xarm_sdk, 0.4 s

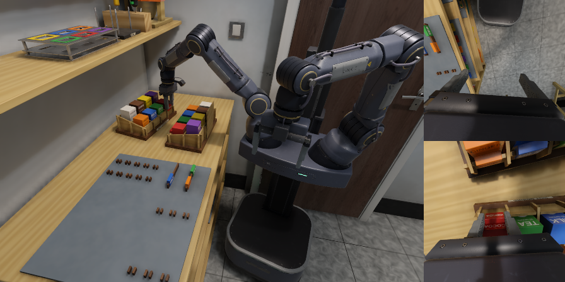R 24 -684 78, 0 0 -100, 100 8 0, 41. L 445 -33 267, 0 0 -100, 0 100 0, 110. Base. Camera 981 15 655, -75 -34 -57, -44 90 5
right.set_servo_cartesian([24.4, -684.2, 78.2, 179.9, 0.2, 94.7])
right.set_gripper_position(318)
left.set_servo_cartesian([444.8, -33.3, 267.1, 179.9, -0.1, 180.0])
left.set_gripper_position(850)
base.move(0.0, 0.0, 0.0)

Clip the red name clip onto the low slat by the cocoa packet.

right.set_servo_cartesian([23.6, -683.7, 73.5, 180.0, 0.2, 94.7])
right.set_gripper_position(396)
left.set_servo_cartesian([444.8, -33.4, 267.1, 179.9, -0.1, 180.0])
